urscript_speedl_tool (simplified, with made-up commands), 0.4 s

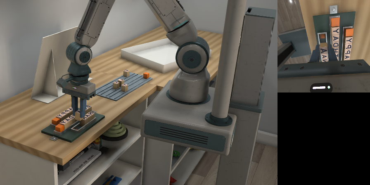R -182 631 1228, -1 100 0, -89 -1 46, 21. Base. Camera 1505, 2 40 92, 100 -5 0

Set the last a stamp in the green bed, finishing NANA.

speedl(in_tool([0.000, -0.007, 0.027, 0.00, 0.00, 0.00]), a=5)
rq_move(230)
set_base([0.000, 0.000, 0.000])
